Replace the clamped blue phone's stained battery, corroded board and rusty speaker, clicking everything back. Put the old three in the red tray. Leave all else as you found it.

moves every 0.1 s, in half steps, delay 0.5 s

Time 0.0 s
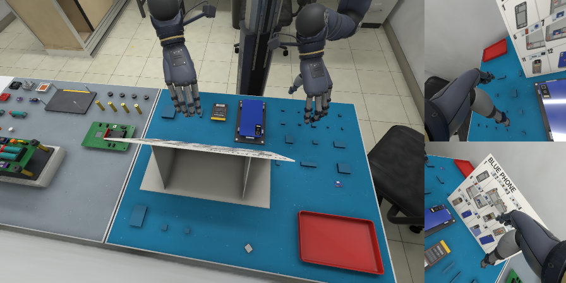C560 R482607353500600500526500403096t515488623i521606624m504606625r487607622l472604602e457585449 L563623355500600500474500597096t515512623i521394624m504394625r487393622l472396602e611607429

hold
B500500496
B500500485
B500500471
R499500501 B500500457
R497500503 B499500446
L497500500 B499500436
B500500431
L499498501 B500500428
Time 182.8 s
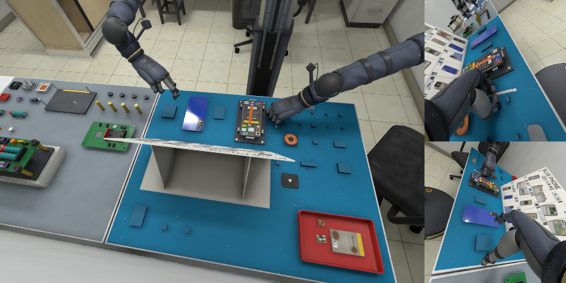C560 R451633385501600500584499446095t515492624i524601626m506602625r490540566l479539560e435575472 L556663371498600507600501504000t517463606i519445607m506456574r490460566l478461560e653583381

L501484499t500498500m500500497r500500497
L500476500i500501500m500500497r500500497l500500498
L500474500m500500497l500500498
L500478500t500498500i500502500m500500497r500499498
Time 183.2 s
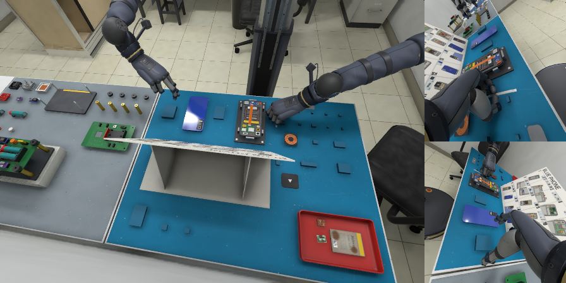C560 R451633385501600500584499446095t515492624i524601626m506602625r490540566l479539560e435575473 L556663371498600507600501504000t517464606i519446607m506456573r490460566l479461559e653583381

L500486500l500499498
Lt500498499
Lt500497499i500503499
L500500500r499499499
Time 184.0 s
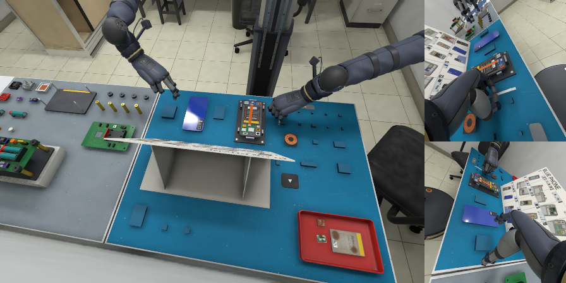C560 R451633385501600500584499446095t515492624i524601626m506602625r490540566l479539560e435575472 L557656371499600507600501504000t517462606i519448608m506456567r490459560l479460554e655581381

L484456498499500501500
L469456497500498503500
L452470493500496503500e471516484
L439488495501496501500
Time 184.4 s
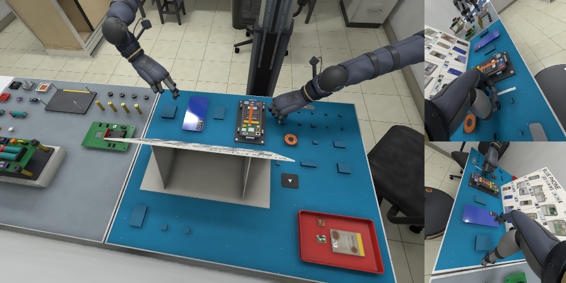C560 R451633385501600500584499446095t515492624i524601626m506602625r490540566l479539560e435575472 L557656372499600507600501504000t517462606i519448608m506456567r490458560l478459554e655581381

L434498492501496501500
L435502493501496504500
L444510493498496504500
L451518495500496503500
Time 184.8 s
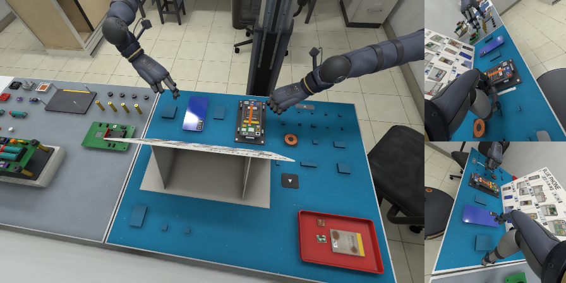C560 R452633385501600500584499446095t515492624i524601626m506602625r490540566l479539560e435575472 L552647371497600507600503505000t517462606i519448608m506456567r490458560l478459554e654580380

L470526498
L490528498
L500518500499500501500
hold
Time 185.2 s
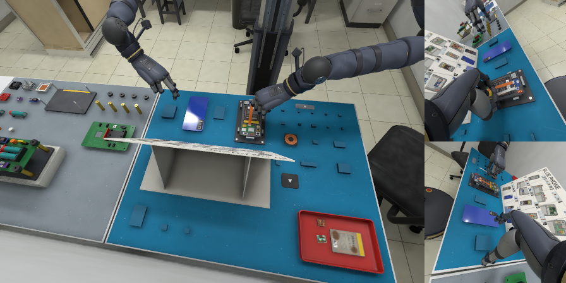C560 R451633385501600500584499446095t515492624i524601626m506602625r490540566l479539560e435575473 L538647370495600507600505508000t517462606i519448608m506456567r490458560l478459554e644587377

hold
hold
hold
hold
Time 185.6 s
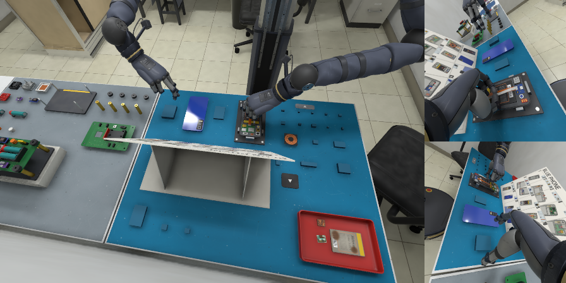C560 R451633385501600500584499446095t515492624i524601626m506602625r490540566l479539560e435575473 L532652369494600508599505510000t517462606i519448608m506456567r490458560l478459554e637591377

hold
L499508501500502500500
L499518501500504500500
L499516501500504500500
L500510500
L500504500500502500500
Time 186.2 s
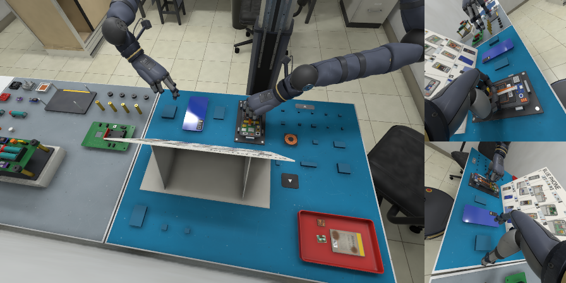C560 R451633385501600500584499446095t515492624i524601626m506602625r490540566l479539560e435575472 L532652369494600507599506510000t517462606i519448608m506456567r490458560l478459554e637591378

hold
hold
hold
Lt500502500i499496500m500500502r500501501l500500501
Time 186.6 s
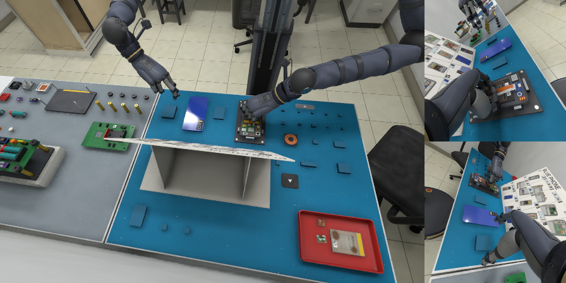C560 R451633385501600500584499446095t515492624i524601626m506602625r490540566l479539560e435575472 L532655369494600507600506507000t517462606i519448608m506456567r490458560l478459554e636592377

Lt500511502i498485501m500500505r500502503l500500503
Lt499518501i497478500m500500505r500502504l501502505
Lt500515500i498480500m500500505
Lt499514500r500500502
Lt500511500i500496499r500500502l500500501
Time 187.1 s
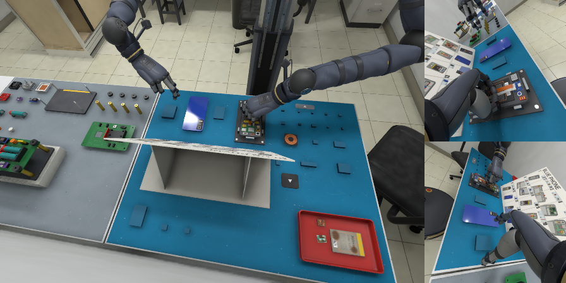C560 R451633385501600500584499446095t515492624i524601626m506602625r490540566l479539560e435575472 L532655369494600507600506507000t517462606i519448608m506456567r490458560l478459554e636591377

L500502500t500509501i500500499
Lt501507500i500501500r500499502
Lr500499501
hold
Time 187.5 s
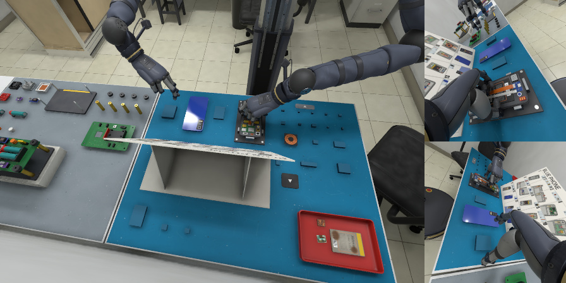C560 R451633385501600500584499446095t515492624i524601626m506602625r490540566l479539560e435575473 L532655369494600507600505506020t517476606i517427608m506456573r490461564l479461559e636592377

L504502502t502503499
L504498502
L503494500t501500499
L500490500500496500500t499497499
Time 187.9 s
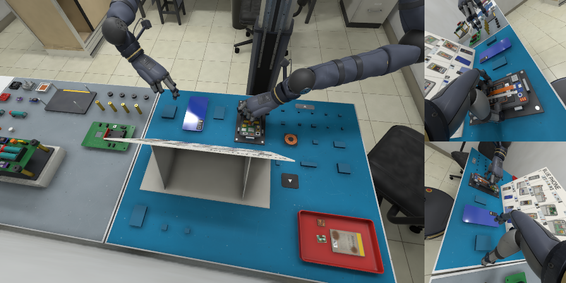C560 R451633385501600500584499446095t515492624i524601626m506602625r490540566l479539560e435575473 L532655369494600507600506506027t516483607i517425607m506456574r490460566l479461559e636592377

L500492500500484500500
L499496501500472500500t499498500
L501498501501466499500
L501496501501464499500
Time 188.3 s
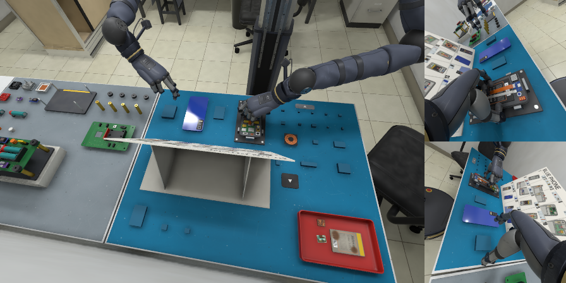C560 R452633385501600500584499446095t515492624i524601626m506602625r490540566l479539560e435575473 L532655369494600507600505506029t518484607i517425608m506456574r490460566l479461559e636591377

L501498501500464500500
L501498501499464499500
L500498500500464497500
L500498500501466499500
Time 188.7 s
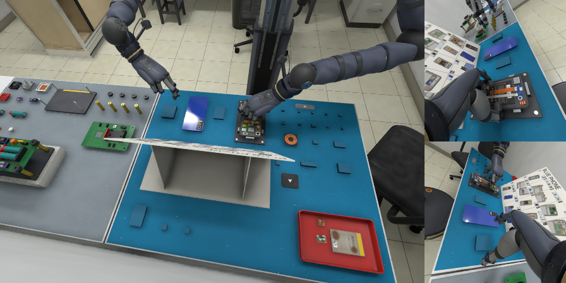C560 R451633385501600500584499446095t515492624i524601626m506602625r490540566l479539560e435575472 L532653369494600507598505518026t517482606i517425608m506456574r490460566l479461559e637594381

L501498501500466500500
L501498501499464499500
L501498501500464497500
L501498501500464497500
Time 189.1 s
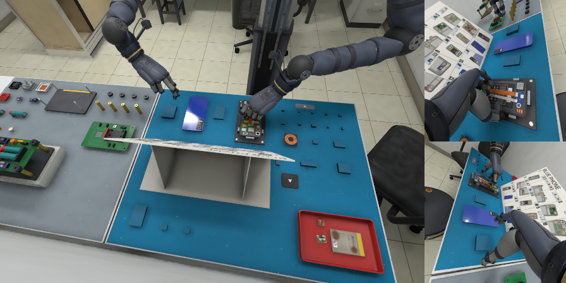C560 R451633385501600500584499446095t515492624i524601626m506602625r490540566l479539560e435575472 L533653369493600506590504544026t517482607i517425608m506456574r490460566l479461559e636599394

L501498501500464497500
L501498501500466497500e469510543
L500498500501466499500
L501498501501464499500
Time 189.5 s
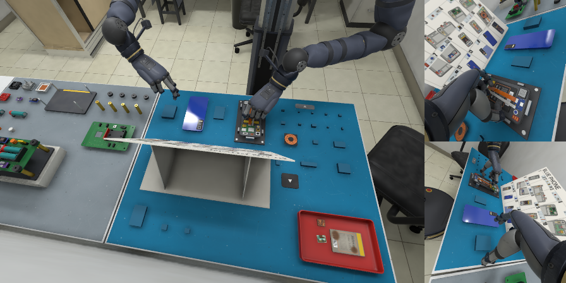C560 R451633385501600500584499446095t515492624i524601626m506602625r490540566l479539560e435575472 L533652369492600504573503569026t517482607i517425608m506456574r490460566l479461559e632603406

L501498501500464497500e468504530
L501498501499466499500e474504511
L500498500499466499500
L500500500501466499500
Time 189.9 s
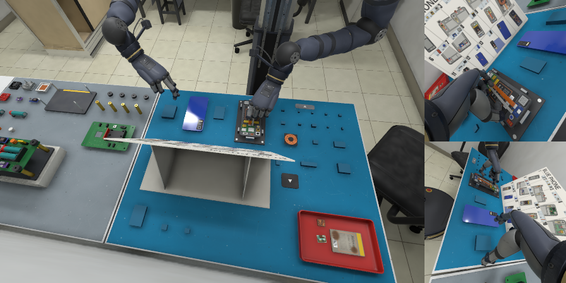C560 R451633385501600500584499446095t515492624i524601626m506602625r490540566l479539560e435575472 L533652370492600503552501586026t517482607i517425608m506456574r490460566l479461559e626606417

L500500500501480499500
L500498500
hold
L500500500500500500500
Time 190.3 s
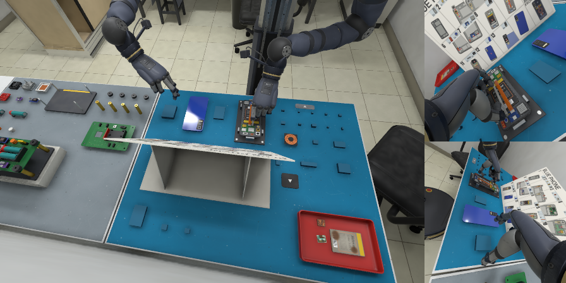C560 R451633385501600500584499446095t515492624i524601626m506602625r490540566l479539560e435575472 L533651370493600502530501595026t517482607i517425608m506456574r490460566l479461559e620607424

hold
hold
hold
L500492500500510500500t500492500i501508500
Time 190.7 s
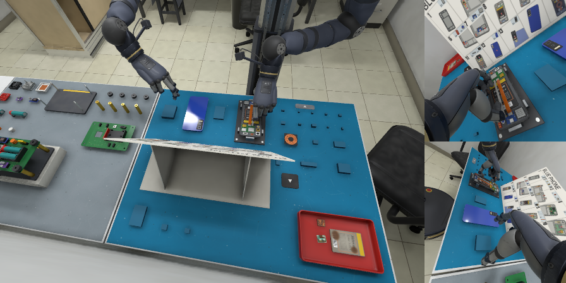C560 R451633385501600500584499446095t515492624i524601626m506602625r490540566l479539560e435575473 L533651370493600501515500599026t517482607i517425608m506456574r490460566l479461559e614607428

L501486499500520500500t500488500i501512500
L501488499501530501500i501511500e535498464
L500494497501536501500i501505500e541496456
L500496497501538501500t500499499i500502499
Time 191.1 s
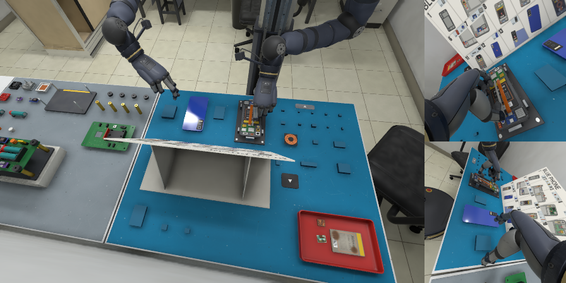C560 R451633385501600500584499446095t515492624i524601626m506602625r490540566l479539560e435575473 L533651370493600501515500599026t517482607i517425608m506456574r490460566l479461559e614607428

L500498497501538501500t501496497i502510496m500500498r500500498l500500499
L500498497501538501500t501500500i500501500m499500500r501500500l501500500
L500498500501538501500t500499500i500500501m500500501r500500501
L500498497501538501500t500500501i499496502r500500501l500500501
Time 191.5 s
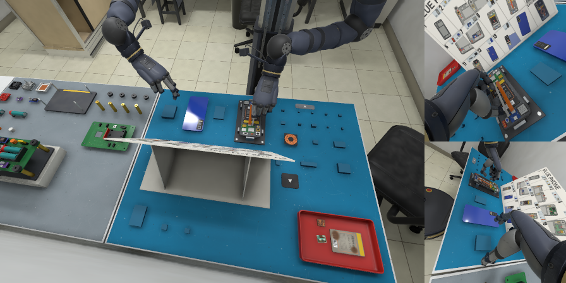C560 R451633385501600500584499446095t515492624i524601626m506602625r490540566l479539560e435575473 L533649370493600503531500595009t517471607i518437608m507456574r490460566l479461559e619607424

L500498497503536500500
L500498497503536500500
L500498497501538501500
L499498496501538501500
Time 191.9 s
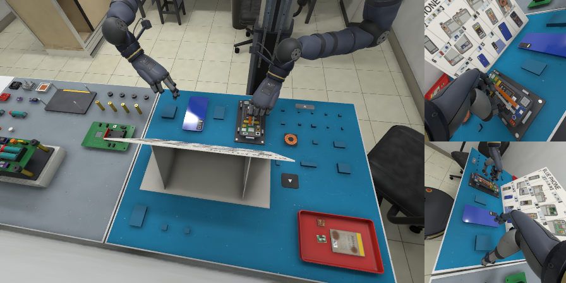C560 R451633385501600500584499446095t515492624i524601626m506602625r490540566l479539560e435575473 L533649369494600505557499582004t518468605i519441606m506456573r490460565l479461559e626606414

L499500496501538501500
L499500496501538501500
L500500497501538501500
L500500497501536501500
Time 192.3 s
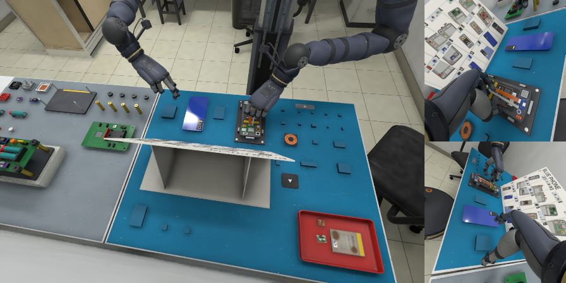C560 R451633385501600500584499446095t515492624i524601626m506602625r490540566l479539560e435575473 L533648369496600508578499563005t518468606i518439607m507456575r490460566l478461560e632603402

L499502496503536500500
L497502497503538500500
L499500499501538501500
L500502497501538501500
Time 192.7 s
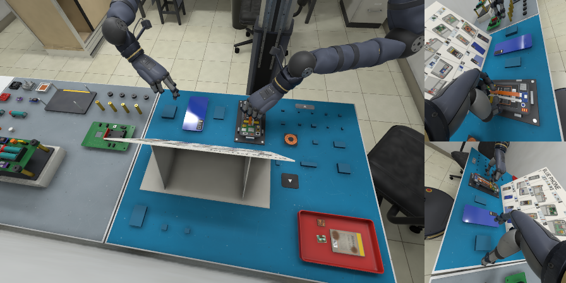C560 R451633385501600500584499446095t515492624i524601626m506602625r490540566l479539560e435575473 L533648368497600509593499537005t518468606i518439607m507456575r490460566l478461560e635598390

L500502497503538500500
L499502499503538500500
L499502499501538501500
L499502499501538501500
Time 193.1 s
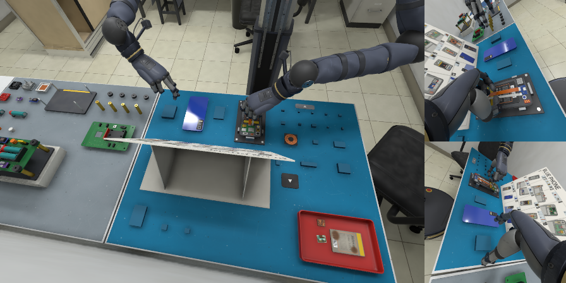C560 R451633385501600500584499446095t515492624i524601626m506602625r490540566l479539560e435575473 L533648368500599511600499510005t518468606i518439607m507456575r490460566l478461560e635593379

L500504500500536500500
L500508500500530500500
L500512500501522501500
L500510500
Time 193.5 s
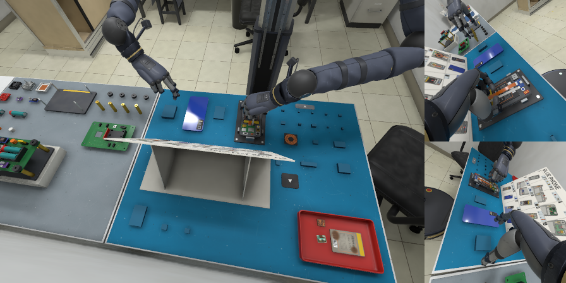C560 R451633385501600500584499446095t515492624i524601626m506602625r490540566l479539560e435575473 L533649367503599511598499481005t518468606i518439607m507456575r490460566l478461560e632589370

L500504500501504499500
hold
hold
hold
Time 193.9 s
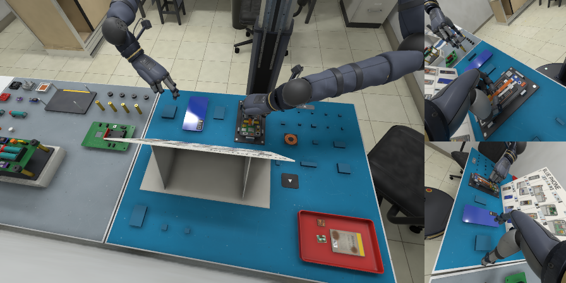C560 R451633385501600500584499446095t515492624i524601626m506602625r490540566l479539560e435575473 L532650367505599511590500457005t518468606i518439607m507456575r490460566l478461560e627587365

L501512510
L502524517
L503524514497500500500
L503518506
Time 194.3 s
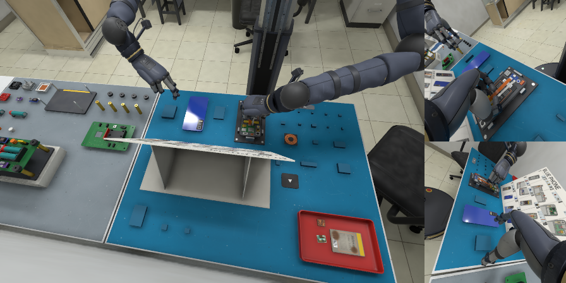C560 R451633385501600500584499446095t515492624i524601626m506602625r490540566l479539560e435575473 L532651367506599511589500454005t518468606i518439607m507456575r490460566l478461560e625587364

L501508501500500500500
hold
Lt500500501i500499502
hold
